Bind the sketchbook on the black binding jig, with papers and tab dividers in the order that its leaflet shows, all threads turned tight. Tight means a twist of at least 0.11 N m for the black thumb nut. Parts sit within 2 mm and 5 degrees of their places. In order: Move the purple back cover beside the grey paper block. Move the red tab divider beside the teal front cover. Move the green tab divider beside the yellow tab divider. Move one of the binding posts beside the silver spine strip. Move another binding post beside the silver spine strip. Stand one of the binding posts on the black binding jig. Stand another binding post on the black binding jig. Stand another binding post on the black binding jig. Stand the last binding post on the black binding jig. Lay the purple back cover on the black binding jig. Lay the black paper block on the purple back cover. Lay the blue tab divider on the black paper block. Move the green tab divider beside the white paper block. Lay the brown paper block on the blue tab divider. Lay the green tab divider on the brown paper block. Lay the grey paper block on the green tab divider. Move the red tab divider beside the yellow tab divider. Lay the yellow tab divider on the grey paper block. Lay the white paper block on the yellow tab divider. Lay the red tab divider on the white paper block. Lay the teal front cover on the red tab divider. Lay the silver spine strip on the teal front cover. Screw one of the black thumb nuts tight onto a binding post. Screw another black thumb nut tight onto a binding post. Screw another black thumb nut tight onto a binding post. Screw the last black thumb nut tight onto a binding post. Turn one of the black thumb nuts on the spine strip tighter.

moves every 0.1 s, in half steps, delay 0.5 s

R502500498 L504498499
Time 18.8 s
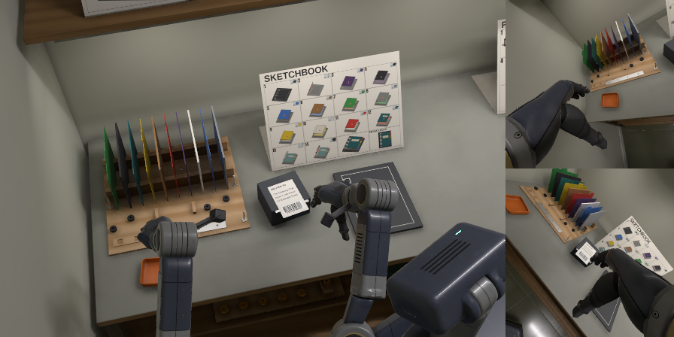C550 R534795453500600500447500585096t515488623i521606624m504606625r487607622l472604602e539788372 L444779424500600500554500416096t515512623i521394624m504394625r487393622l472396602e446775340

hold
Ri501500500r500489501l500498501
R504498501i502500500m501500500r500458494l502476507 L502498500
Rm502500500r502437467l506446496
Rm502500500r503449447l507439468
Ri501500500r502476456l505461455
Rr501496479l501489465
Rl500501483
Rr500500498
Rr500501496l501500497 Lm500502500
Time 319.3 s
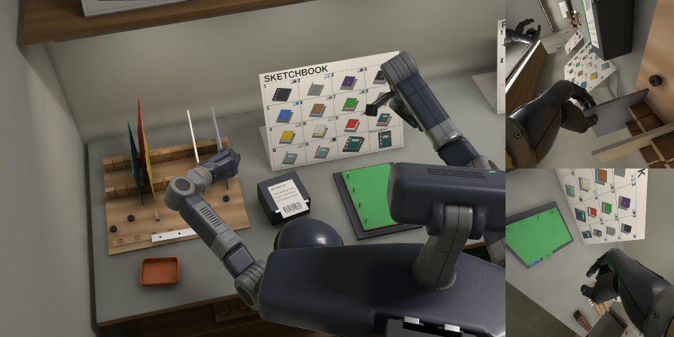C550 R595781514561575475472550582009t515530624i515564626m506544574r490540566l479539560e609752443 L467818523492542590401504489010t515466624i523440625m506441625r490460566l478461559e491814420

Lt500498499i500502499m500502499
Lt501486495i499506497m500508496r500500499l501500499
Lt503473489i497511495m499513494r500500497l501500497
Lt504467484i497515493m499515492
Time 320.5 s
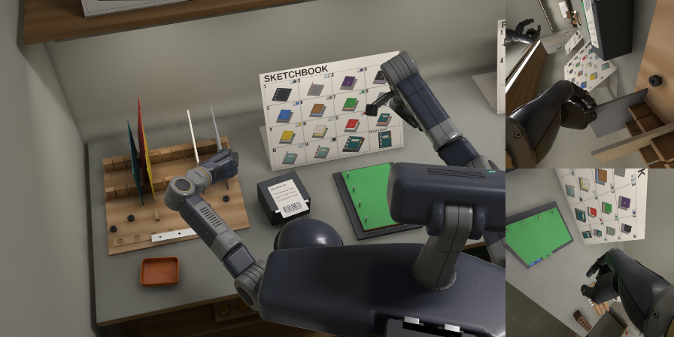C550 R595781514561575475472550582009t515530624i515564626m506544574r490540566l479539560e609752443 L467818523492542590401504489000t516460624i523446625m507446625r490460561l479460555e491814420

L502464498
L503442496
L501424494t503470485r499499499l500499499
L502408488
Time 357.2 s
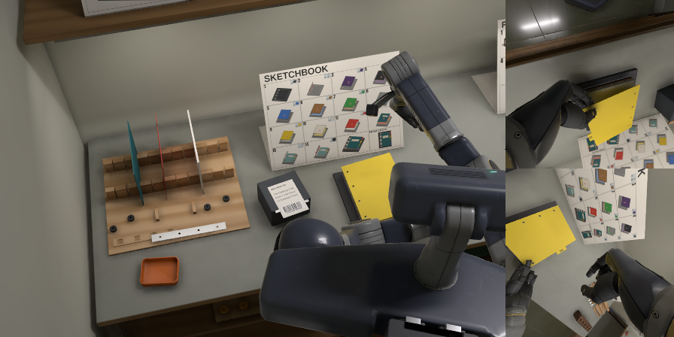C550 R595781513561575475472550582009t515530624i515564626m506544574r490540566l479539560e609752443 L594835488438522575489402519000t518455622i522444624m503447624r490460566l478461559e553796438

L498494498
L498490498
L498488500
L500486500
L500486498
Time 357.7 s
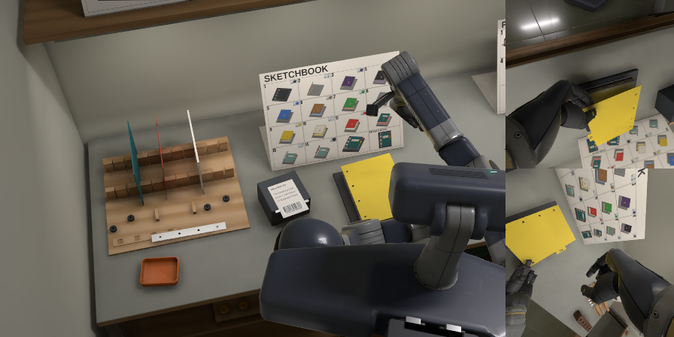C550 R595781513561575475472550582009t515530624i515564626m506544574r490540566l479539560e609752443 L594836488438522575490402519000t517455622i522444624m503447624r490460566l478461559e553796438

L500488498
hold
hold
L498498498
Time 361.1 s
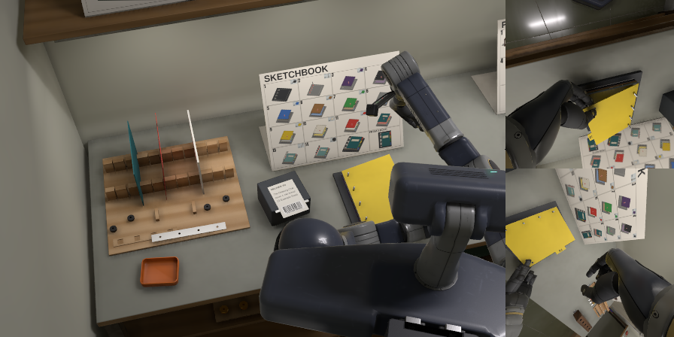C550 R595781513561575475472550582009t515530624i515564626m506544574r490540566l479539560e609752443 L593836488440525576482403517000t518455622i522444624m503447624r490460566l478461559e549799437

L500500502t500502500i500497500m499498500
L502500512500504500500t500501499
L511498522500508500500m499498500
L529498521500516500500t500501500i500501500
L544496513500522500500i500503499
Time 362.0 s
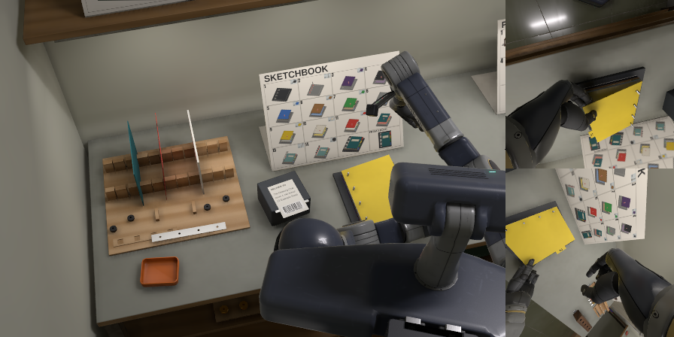C550 R595781513561575475472550582009t515530624i515564626m506544574r490540566l479539560e609752443 L596836492443524578483403518001t517458622i522440624m502443625r490460566l478461559e551797438

L436444508505498481500t498506502i501497501m502497501
L410466518506496473500m502498501
L397478522507494467500t499503501
L395480522507494467500i501499500
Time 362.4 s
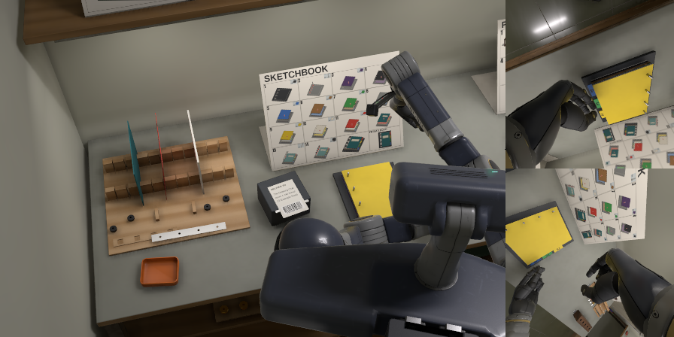C550 R595781513561575475472550582009t515530624i515564626m506544574r490540566l479539560e609752443 L603829493453525585485403520001t517459622i522443624m502443625r490460566l478461559e552795440

L397482522507494467500m501499500
L397482522507494467500
L397480522509494469500
L399480522509494469500
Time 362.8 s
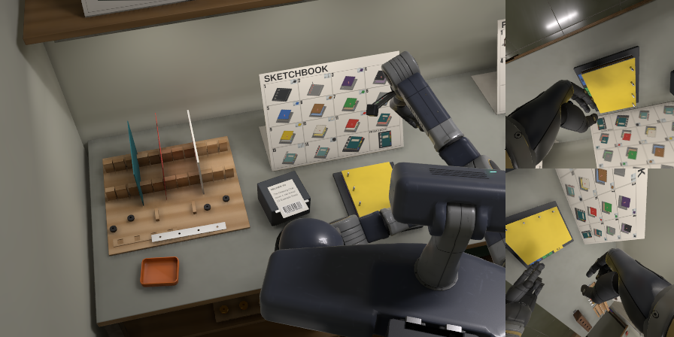C550 R595781513561575475472550582009t515530624i515564626m506544574r490540566l479539560e609752443 L588818496457530585468407517010t515465624i523440625m505440625r490460566l478461559e533804441

L399482522507496467500
L399482524507496467500
L399482524507494467500
L399482522507494467500
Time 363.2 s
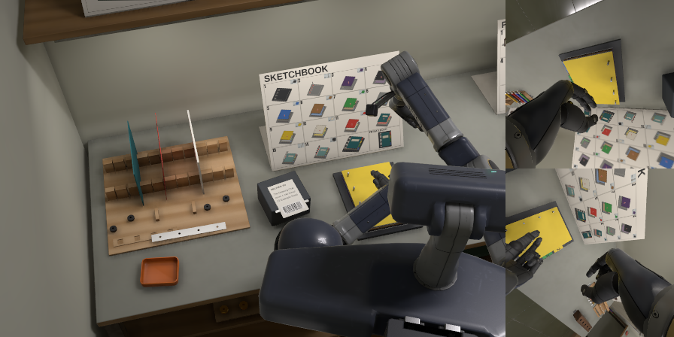C550 R595781513561575475472550582009t515530624i515564626m506544574r490540566l479539560e609752443 L565815501462537585444418510012t515467624i524440625m506440626r490460566l478461559e515814430

L397480522507496469500
L397482522507496469500
L399482522507496467500
L399482522507494467500
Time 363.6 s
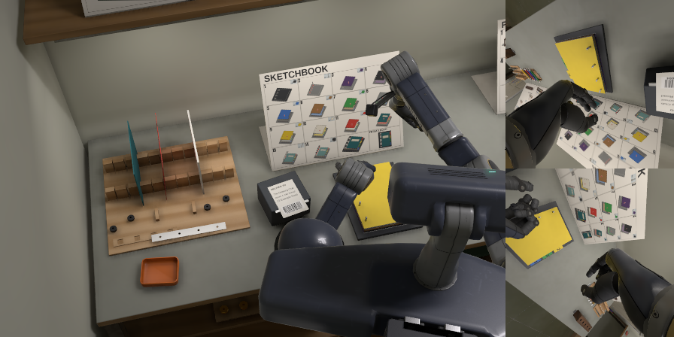C550 R595781513561575475472550582009t515530624i515564626m506544574r490540566l479539560e609752443 L543811507469541586424435504012t515467624i524440625m506439626r490460566l478461559e507819417

L399480522507494467500
L399482522507496467500
L399482522507496467500e461486518
L400482519507496469500
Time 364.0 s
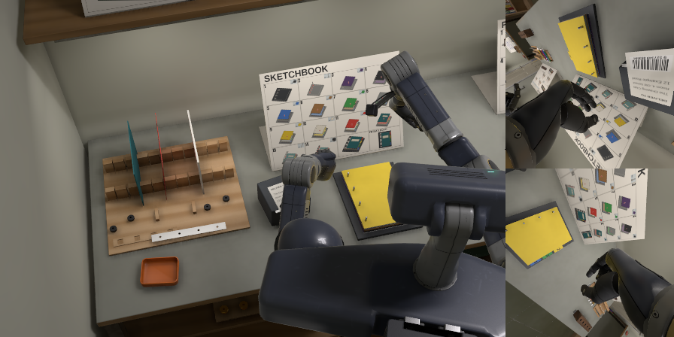C550 R595781513561575475472550582009t515530624i515564626m506544574r490540566l479539560e609752443 L521807512477544587410456498012t515467624i524440625m506439626r490460566l478461559e504820413

L399482510506496473500
L398484502506496477500
L398486490505498483500
L400488478504498490500
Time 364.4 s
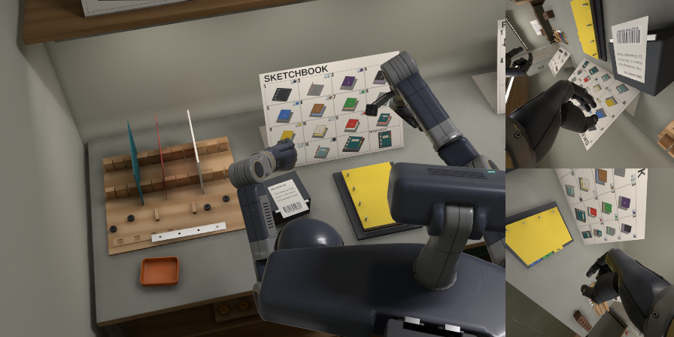C550 R595781514561575475472550582009t515530624i515564626m506544574r490540566l479539560e609752443 L498804518485544589402481493012t515467624i524440625m506439626r490460566l478461559e497817416

L402490468501498496500
L408492467
L427506488
L449522512
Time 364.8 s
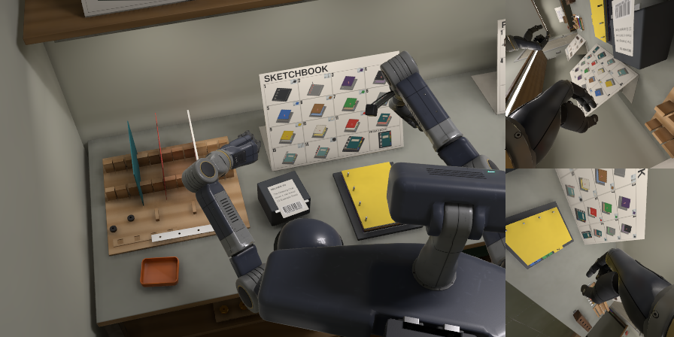C550 R595781514561575475472550582009t515530624i515564626m506544574r490540566l479539560e609752443 L475800520492542590400502490012t515467624i524440625m506439626r490460566l478461559e488813420

L474526524
L490520523
L500510512
hold
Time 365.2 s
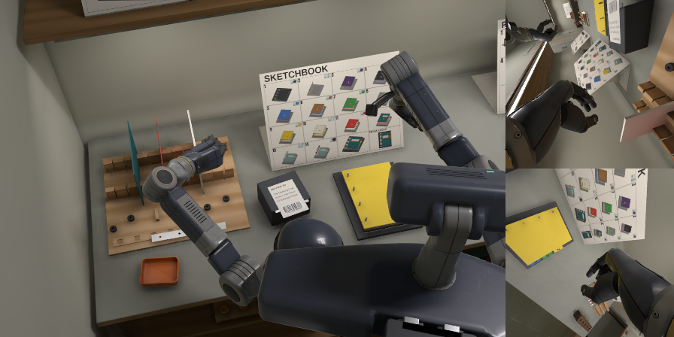C550 R595781513561575475472550582009t515530624i515564626m506544574r490540566l479539560e609752443 L454799515493542591401505490012t515467624i524440625m506439626r490460566l478461559e480807422

hold
hold
hold
hold
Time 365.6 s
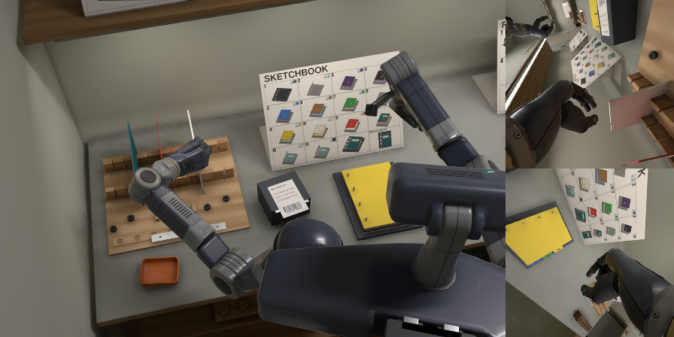C550 R595781514561575475472550582009t515530624i515564626m506544574r490540566l479539560e610752443 L449804520493542590401505490012t515467624i524440625m506439626r490460566l478461559e477805424

hold
hold
L505496497
hold
hold
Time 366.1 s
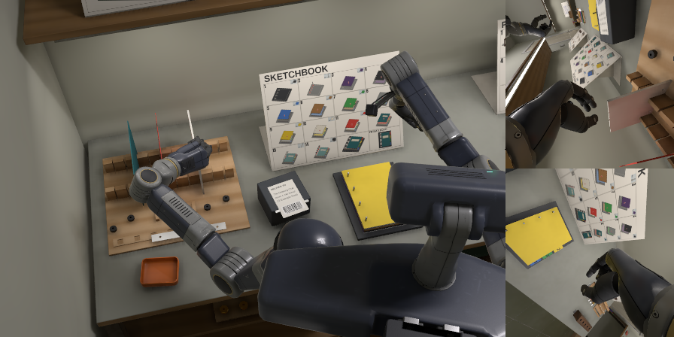C550 R595781514561575475472550582009t515530624i515564626m506544574r490540566l479539560e610752443 L449804520492542590401505489012t515467624i524440625m506439626r490460566l478461559e478805424

hold
L501508496
L501518492
L501528492500498500500
L501536492
L503538494500498500500
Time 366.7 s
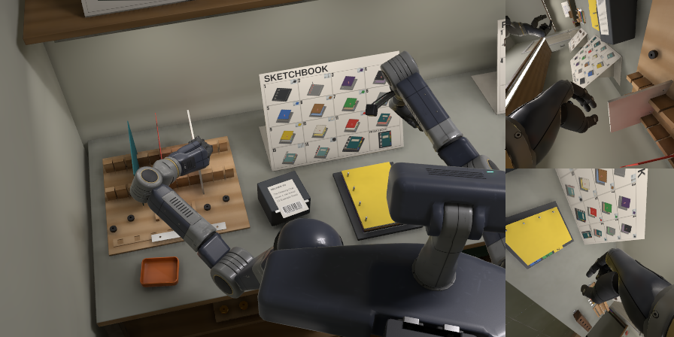C550 R595781514561575475472550582009t515530624i515564626m506544574r490540566l479539560e610752443 L449804520492542590401505489012t515467624i524440625m506439626r490460566l478461559e478805424

L503536496
L502530498
L502522498
L503512496
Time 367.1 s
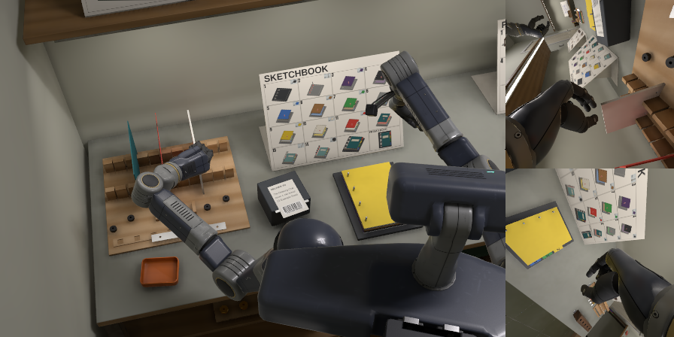C550 R595781514561575475472550582009t515530624i515564626m506544574r490540566l479539560e610752443 L449811519492542590401505489012t515467624i524440625m506439626r490460566l478461559e480807423

hold
hold
hold
Lt500495500i500504500m500506500
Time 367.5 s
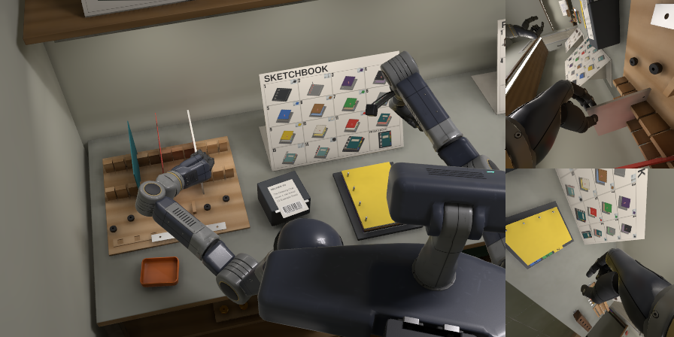C550 R595781514561575475472550582009t515530624i515564626m506544574r490540566l479539560e609752443 L449818519491542590401505488012t515467624i524440625m506439626r490460566l478461559e481808422

hold
Lt500495500i500505500m500506500
Lt500495500i500505500m500506499
Lt499500500i500505500m500501499
Lt500495498i499502499m500504498
Lt502482492i498507496m499509495r500500498l501500499
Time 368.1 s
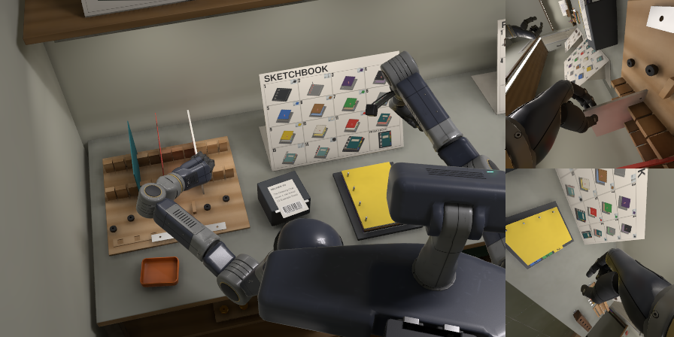C550 R595781514561575475472550582009t515530624i515564626m506544574r490540566l479539560e609752443 L449818519491542590401505488008t515465624i524441625m506442626r490460566l478461559e481809421

Lt503471487i496512494m498514493r500500497l501500497
Lt504469484i496515493m498516491
Lt504470485r500500497
Lr500500497l500500498
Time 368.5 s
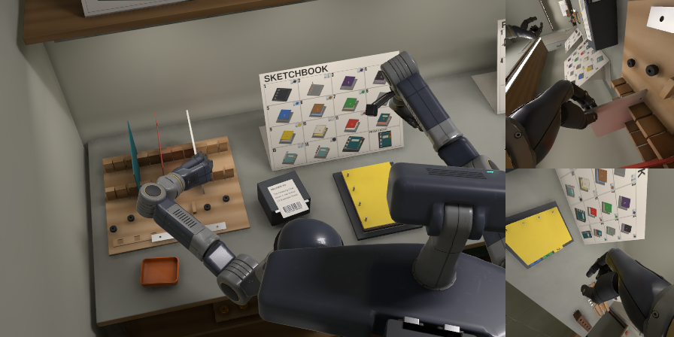C550 R595781513561575475472550582009t515530624i515564626m506544574r490540566l479539560e609752443 L449818519491542590401505488003t515463625i525445626m507445626r490460566l478461559e481809421

Ll500500498
Lr500500497l500499498
hold
Lr500499497l500499498
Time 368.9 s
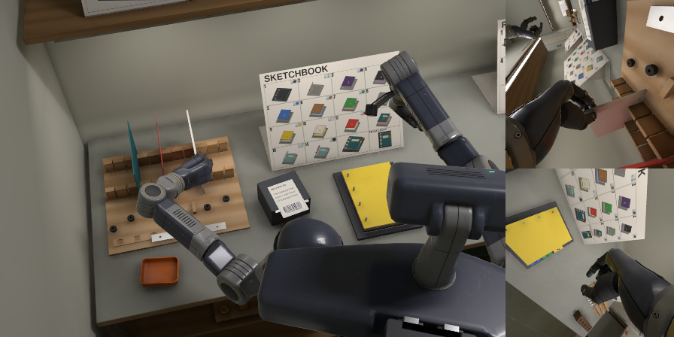C550 R595781514561575475472550582009t515530624i515564626m506544574r490540566l479539560e609752443 L449818519491542590401505488000t514460624i522446625m505446625r490460563l479461556e481809421

L502490498
L502476498
L501454496r500499498l500499498
L501434496
L501416492
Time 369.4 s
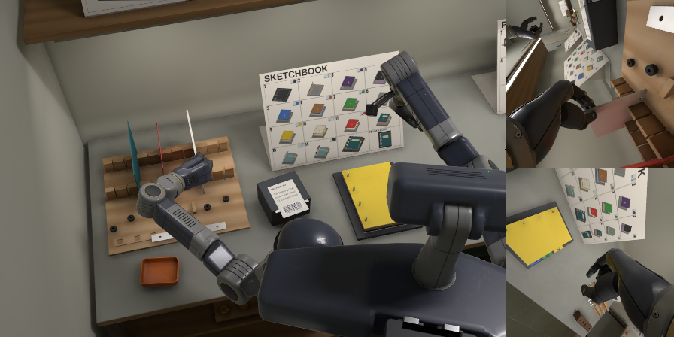C550 R595781514561575475472550582009t515530624i515564626m506544574r490540566l479539560e610752443 L449818519491542590401505488000t515460624i521446625m507446625r490460559l479460554e481809421

L504406486t503471486m498517491r499499499e479482507
L505398483502500500500e475480506
L507396479
L506396477
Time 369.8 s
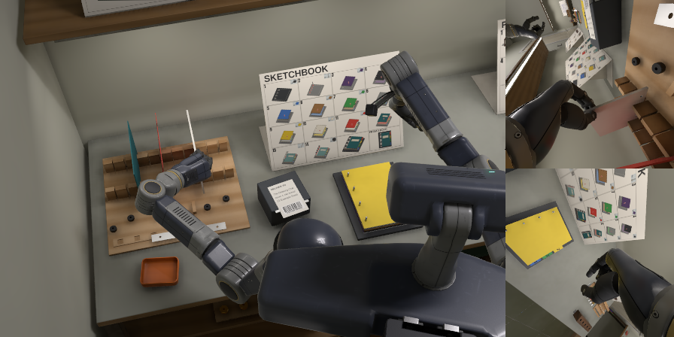C550 R595781514561575475472550582009t515530624i515564626m506544574r490540566l479539560e610752443 L449812519491543590401505488000t515460624i521446625m507446625r490459557l478459552e480807423

L506396477
L524416475501500504500t502471485m500514491r500499500
L557450475502498511500
L583486477501498516500
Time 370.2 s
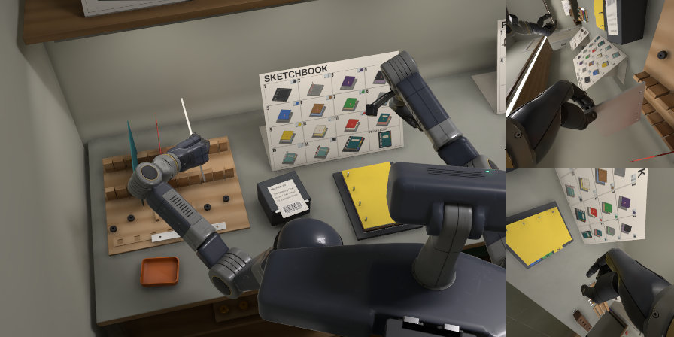C550 R595781514561575475472550582009t515530624i515564626m506544574r490540566l479539560e610752443 L450791516491542590401505488000t516460624i521445625m505447626r490458556l478458551e475803424

L597514479501498520500t500471486i499514494m495516491
L600530479501496522500
L600534479501496522500
L598532479501498520500
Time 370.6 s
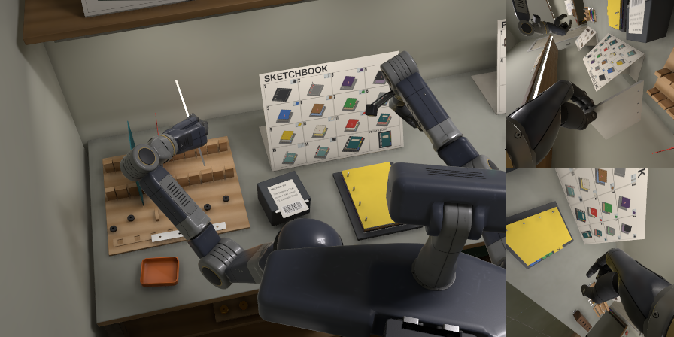C550 R595781514561575475472550582009t515530624i515564626m506544574r490540566l479539560e610752443 L453772511489542590401502487000t516460624i521445625m508447626r490457556l478458551e473800426

L598532481501498522500i498513495m496517490
L600534481500498524500
L602534480502496525500
L600534479502496527500i496512495m499516490
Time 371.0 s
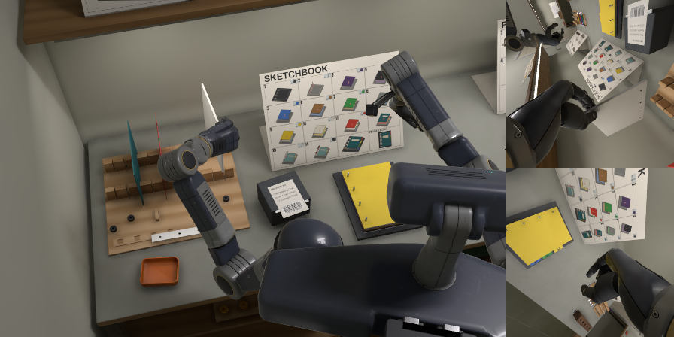C550 R595781514561575475472550582009t515530624i515564626m506544574r490540566l479539560e609752443 L474776507480540590402487484000t517460624i523446625m509447626r490457556l478458551e484810421

L600534479501496531500
L600534479501494533500
L598534479501494535500
L598534479500494536500i497513494m501514492
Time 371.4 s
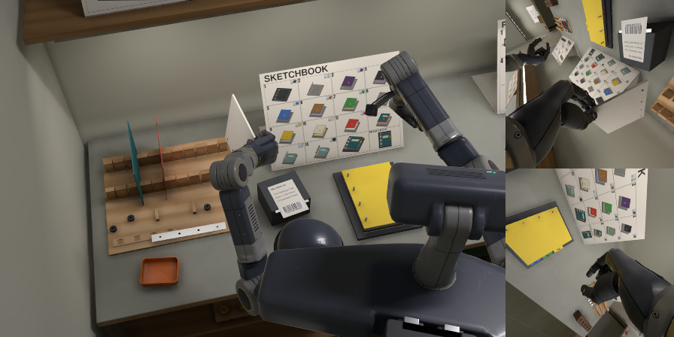C550 R595781514561575475472550582009t515530624i515564626m506544574r490540566l479539560e609752443 L495783503472535589406470482000t516460624i525446625m506447626r490457556l478458551e496818414

L598534479500494536500
L598534479501494535500
L596534481501494535500
L596534481502494537500t500470485i498515493m504512493e509486560
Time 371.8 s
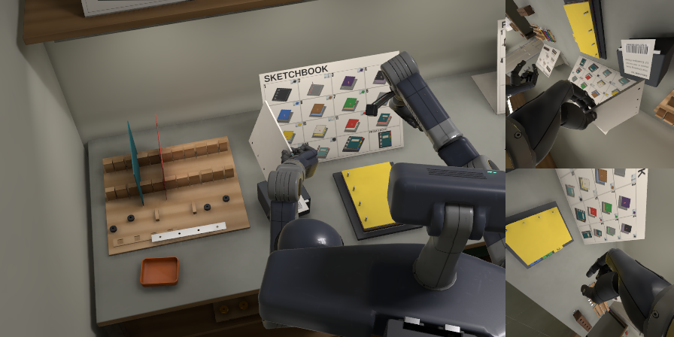C550 R595781513561575475472550582009t515530624i515564626m506544574r490540566l479539560e609752443 L517791499461527588417449479000t515460624i523446625m504447625r490457556l478458551e506821406

L598534481502494537500e519480574
L596536481501494535500
L598536481501494535500t499470485i497513494
L596534481501496535500
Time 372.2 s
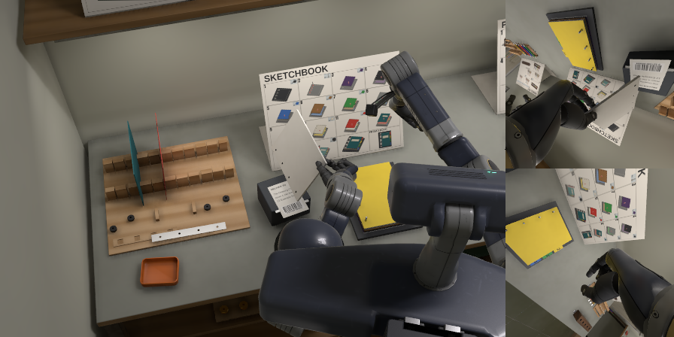C550 R595781513561575475472550582009t515530624i515564626m506544574r490540566l479539560e609752443 L539799495451516586434429476000t515461624i523445625m501449625r490457556l478458551e510821409

L596534481501496535500
L594536481499494532500
L590534484499494530500
L575534490501498522500
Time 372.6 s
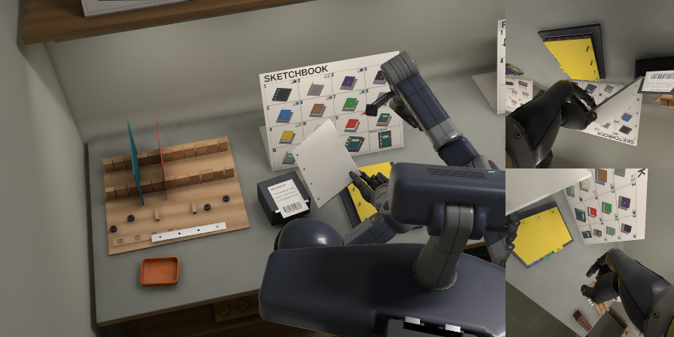C550 R595781514561575475472550582009t515530624i515564626m506544574r490540566l479539560e609752443 L560807491445501584457414472000t515461624i524446625m501449625r490457556l478458551e518816425

L554534494500500512500
L536530500
L524524504t498470485
L514516502500500500500
